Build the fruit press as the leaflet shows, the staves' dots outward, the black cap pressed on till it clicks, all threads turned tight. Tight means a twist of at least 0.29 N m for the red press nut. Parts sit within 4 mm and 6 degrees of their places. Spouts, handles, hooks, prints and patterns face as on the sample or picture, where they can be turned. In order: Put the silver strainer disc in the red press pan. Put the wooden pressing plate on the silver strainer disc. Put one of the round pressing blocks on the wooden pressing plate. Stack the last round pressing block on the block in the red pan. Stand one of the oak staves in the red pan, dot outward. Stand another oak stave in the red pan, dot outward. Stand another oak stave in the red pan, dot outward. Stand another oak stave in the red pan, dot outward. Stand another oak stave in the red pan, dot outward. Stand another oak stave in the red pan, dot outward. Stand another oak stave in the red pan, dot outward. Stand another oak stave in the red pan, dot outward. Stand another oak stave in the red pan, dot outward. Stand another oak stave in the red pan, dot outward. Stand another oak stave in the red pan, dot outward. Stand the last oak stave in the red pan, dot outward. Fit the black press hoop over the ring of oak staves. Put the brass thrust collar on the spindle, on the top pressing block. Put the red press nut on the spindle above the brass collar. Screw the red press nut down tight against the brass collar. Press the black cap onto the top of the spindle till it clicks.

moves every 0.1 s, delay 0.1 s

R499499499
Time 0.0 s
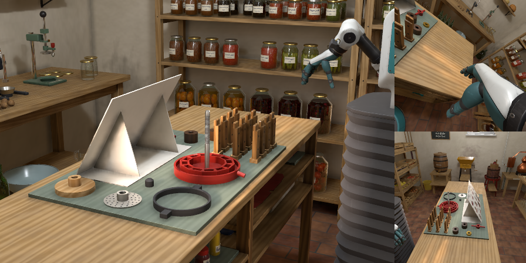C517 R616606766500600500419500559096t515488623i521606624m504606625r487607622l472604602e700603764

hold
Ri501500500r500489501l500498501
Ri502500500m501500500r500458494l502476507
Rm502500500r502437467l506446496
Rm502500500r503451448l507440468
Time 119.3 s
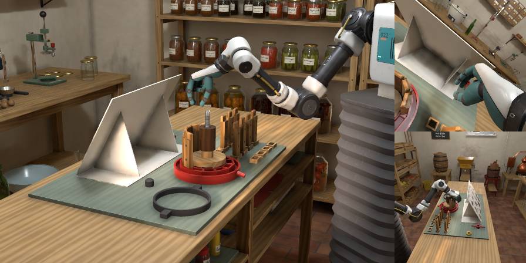C517 R501608698484599499407485535016t515531625i524562626m506562626r490540566l478539559e593612709

B520554462
B522558459
B524562457
B525565455
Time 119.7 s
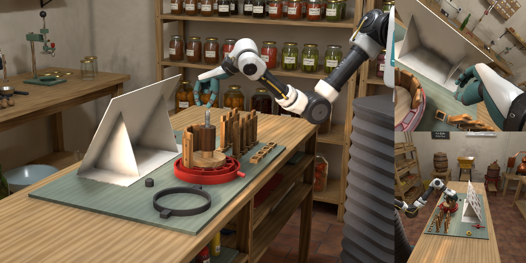C517 R507608692484599501412485545016t515531625i524562626m506562626r490540566l478539559e599612694

B525567453
B526568452
B526569452
B527569452
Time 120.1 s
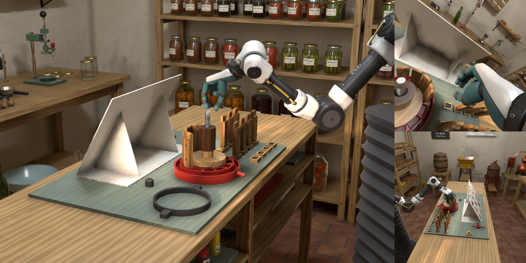C517 R513608684484599503419485556016t515531625i524562626m506562626r490540566l478539559e605612673

B526567453
B526567453
B524565455
B523562457
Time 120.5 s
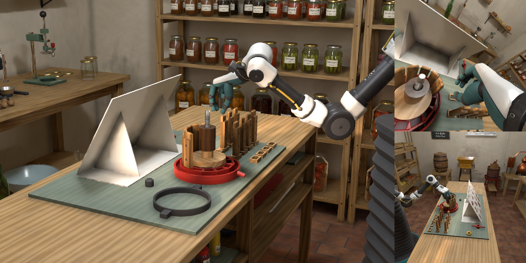C517 R518608675485599505427485567016t515531625i524562626m506562626r490540566l478539559e608612652

B522559459
R501498499 B520554462
B519550465
B516544469
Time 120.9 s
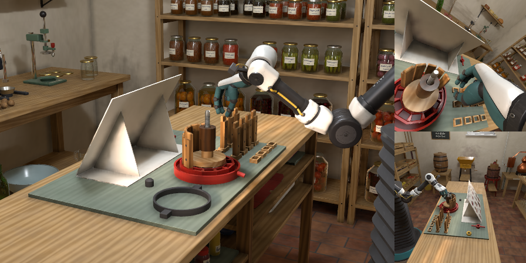C517 R522608666485599507436485576016t515531625i524562626m506562626r490540566l478539559e608612633

B514539473
B511533477
B509527482
B507520487
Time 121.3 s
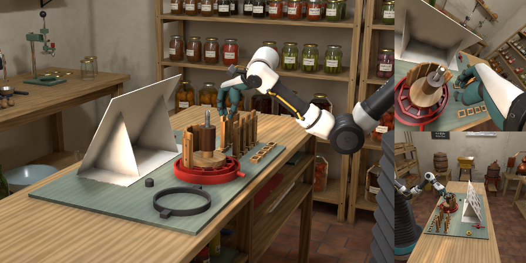C517 R524608660486599508443485581016t515531625i524562626m506562626r490540566l478539559e607612620

B505513491
hold
hold
hold
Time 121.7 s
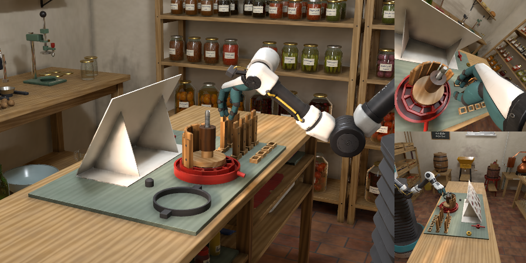C517 R524608658486599509445485582016t515531625i524562626m506562626r490540566l478539559e606612615

hold
hold
hold
R500499505500498499500
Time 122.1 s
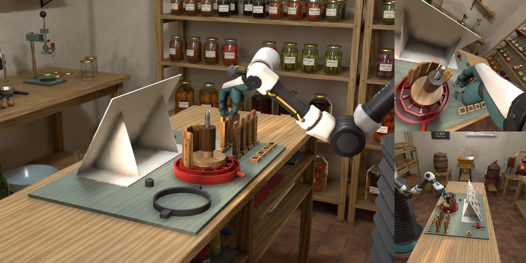C517 R524608659486599509445485582016t515531625i524562626m506562626r490540566l478539559e606612615

R501500517500496498500
R501501533501492496500
R500503545501489494500
R499503552501487492500
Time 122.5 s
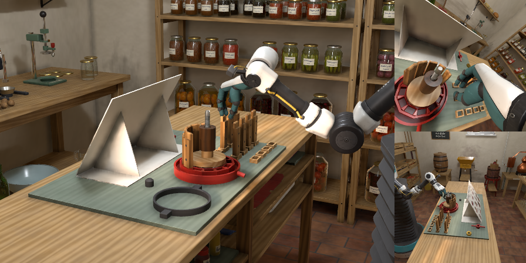C517 R524609665489599508440487579016t515531625i524562626m506562626r490540566l478539559e607610622

R498503554501486492500
R498503555502485492500
R498505554503485493500
R499507552504484493500
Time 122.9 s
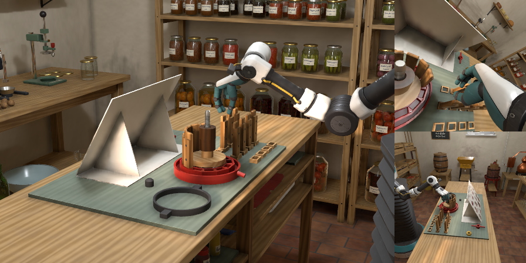C517 R523611687499600508425493566016t515531625i524562626m506562626r490540566l478539559e608601639

R499510547504484493500
R499509535504486494500
R499507521503490496500
R500503509503494498500
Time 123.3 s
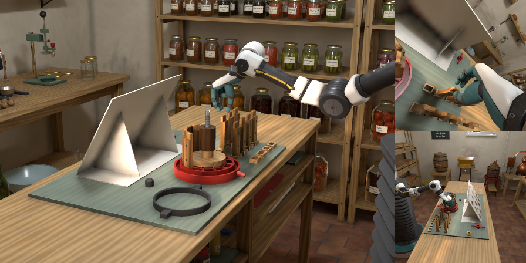C517 R523615706506599513413499549016t515531625i524562626m506562626r490540566l478539559e605591647

R501500502502498499500
hold
hold
hold
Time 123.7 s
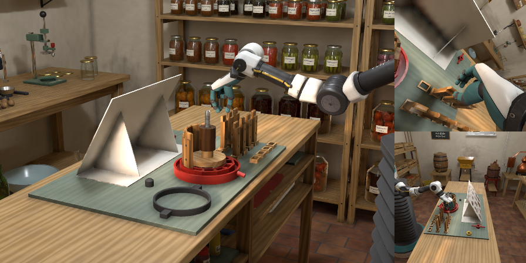C517 R523616709508598516410500544016t515531625i524562626m506562626r490540566l478539559e604589648

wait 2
R501502499
R502507499500499500500
R502513500500498500500
R502516500t500506500i500494500m500494500
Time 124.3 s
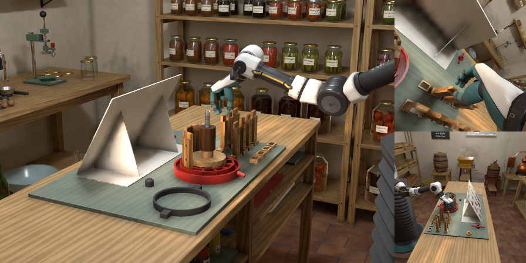C517 R523619709508598516410500543016t515531625i524562626m506562626r490540566l478539559e604590647

R501514500
R501509499t500506500i499493500m500494500
Rt500502500i499493500m500494500
R502500498t501505499i499497499m500498499r500500499
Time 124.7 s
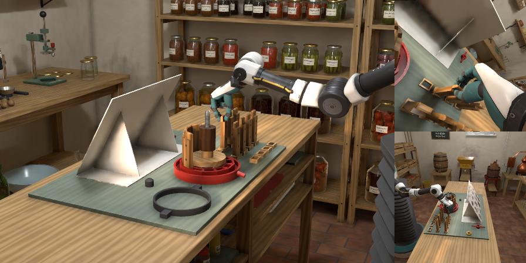C517 R523624710508598516410500543007t515535625i524556627m506557626r490540566l478539559e605591647

Rt501510496i499496497m500497497r500500498l501500498
Rt501512496r500500497
R501499499r500500497l501501497
R501497499t501509497r500500497
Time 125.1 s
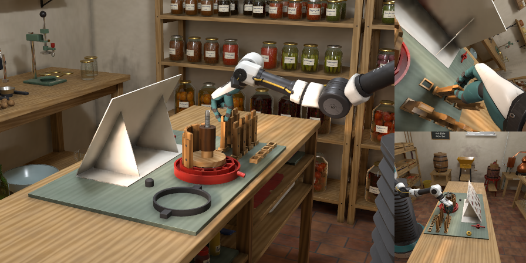C517 R523624709508598516410500543005t515537624i524556626m507557625r490540564l479539557e606592647

R501494498i499495498m499495498r500500497l500500498
R501490498r500500497l500500498
R501484499500499501500
R501479498500496501500m500496499r500501497l500501498
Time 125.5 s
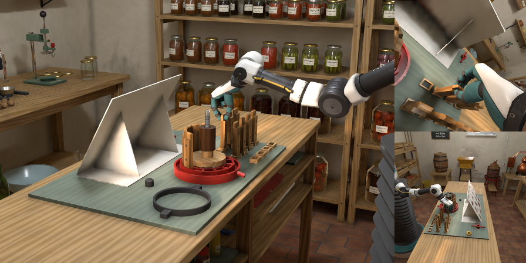C517 R523623709508598516410500543005t515536624i524556625m506557625r490540560l479540554e605591647

R500477495500492500500
R500479491500486500500
R499482487500480500500m500496498r500501498l500501498
R499486483500475500500
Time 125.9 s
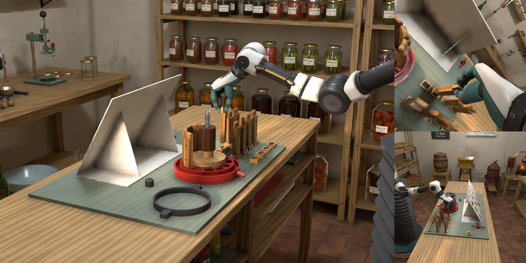C517 R522615707505598517404500530005t515536624i524556625m506557626r490541558l479541553e606589649

R498490479500471500500
R497493476500469501500r499502499
R497495475499469501500
R497496474499469500500
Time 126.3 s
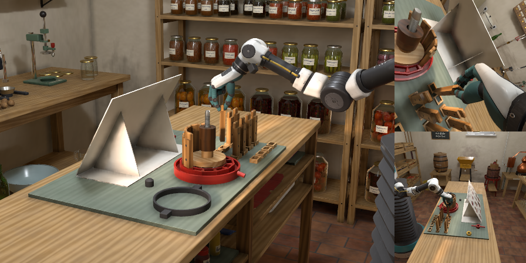C517 R521612699498598518401499490005t515536624i524556625m507557625r490542556l478542551e608588652

R498496474500469500500
R499497474500469500500
R499496474499470500500
R500497473499469500500
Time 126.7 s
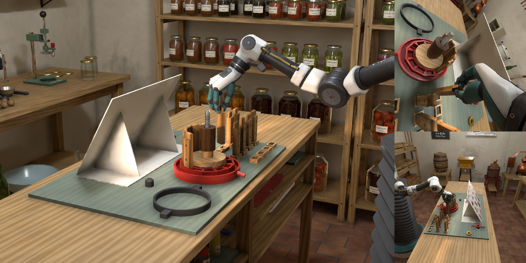C517 R519612690491598515413500450005t515536624i524556625m507557625r490543556l478542551e606585653

R501497473500469501500
R502498475500471501500
R502497478500474500500
R501498482500480500500
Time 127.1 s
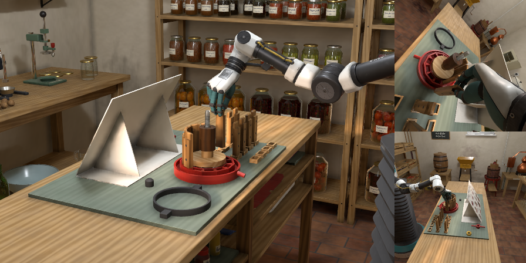C517 R519612680485598510441499419005t515536624i524556625m507557625r490543556l478542551e601581651

R501498487500486500500
R502498492499492500500
hold
hold
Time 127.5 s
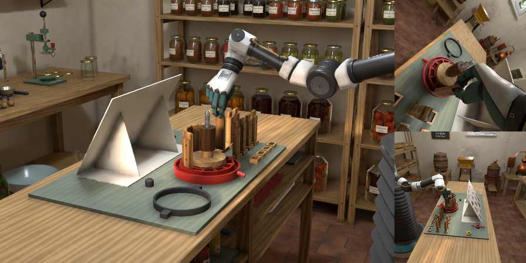C517 R519611675483598506456498410005t515536624i524556625m507557625r490543556l478542551e597577648

hold
hold
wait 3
R501498496501501500500
R499498493
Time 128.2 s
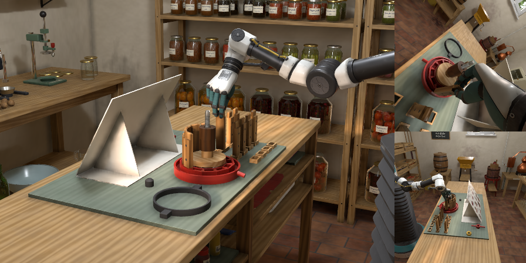C517 R519611675483598506456498410005t515536624i524556625m507557625r490543556l478542551e596577649

R497498488501502502500
R495499485501502503500
R495503486501502502500t502509497i499496499m499495498
R496506489501502501500
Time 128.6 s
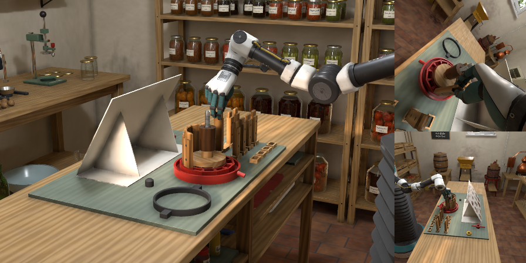C517 R517612671481598508454498411005t515536624i524556625m507557625r490543556l478542551e598581648

R498509494
R500512496
R501514498
R501513497
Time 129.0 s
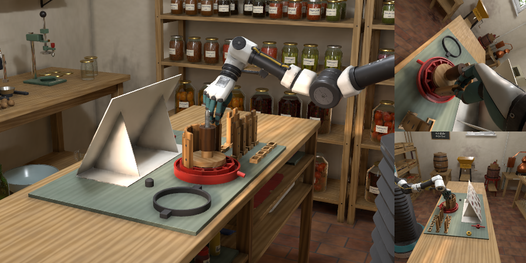C517 R516616669481598509452499412005t515536624i524556626m506556625r490543556l478542551e598584646

R501509497
R501505497
R501502498
hold
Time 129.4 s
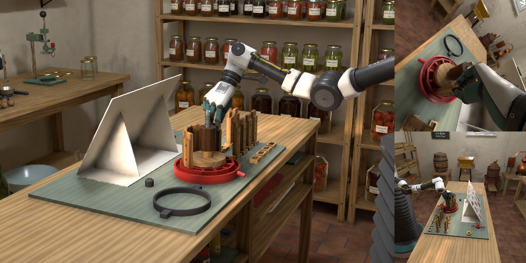C517 R516620669481598509452499412005t515536624i524556626m506556625r490543556l478542551e599586645

hold
R501498499t501507498i500497499m500497498
R501497499t500502500i500499500m500499500
R501495499t500499500i500501500m500501500
R502492499t500497500i500503500m500503500
R502485499500502500500t500496500i500505500m500505500
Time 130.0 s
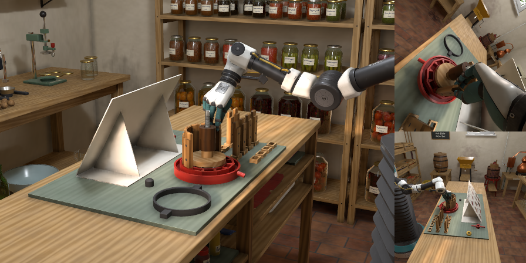C517 R516620669481598509452499412008t515535625i524557626m506558626r490543556l478542551e599585645

R502479499500505500500
R504478502499512499500i500503500r500499502l500499501
R507481505499519498500r500498506l501498505
R510488509498525497500r500499504l500499504
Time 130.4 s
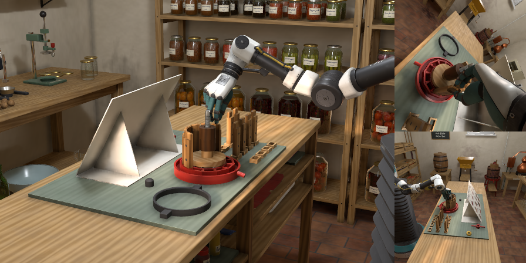C517 R516613670483598510443499418016t515532625i524562626m506562626r490542557l478541552e600586647

R511493512498529497500r500499503l500499503
R513497514497531498500r500498503l500500502
R513498515497531498500r500498504
R514499515497531498500l501500502
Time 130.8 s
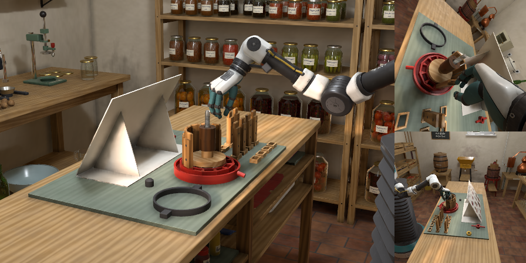C517 R521611675491599512416499446016t515531625i524562626m506562626r490540563l478540556e608591650

R513500515496531498500r500500502
R514501515496531499500r500501501l500500502
R514501516496531499500r500501501l500500502
R514501515496531500500r500501501
